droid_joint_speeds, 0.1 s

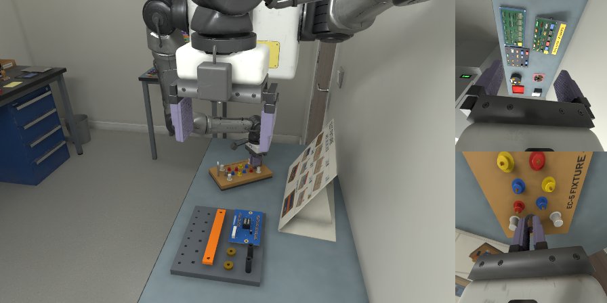R joints -11 8 -117 83 -13 -82 -12, -209 13 61, 0 -1 -100, -74 -67 0, 10. L joints 110 19 -107 74 -69 85 -128, 609 90 607, 0 0 -100, 0 100 0, 94. Torso joints 749. Base. Camera 948 179 779, -84 -21 -50, -24 97 0

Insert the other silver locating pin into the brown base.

[0.00, -0.02, 0.01, -0.08, 0.00, 0.06, 0.01, 0.93, 0.00, 0.00, 0.00, 0.00, 0.00, 0.00, 0.00, 0.00, 0.000, 0.000, 0.000, 0.00]
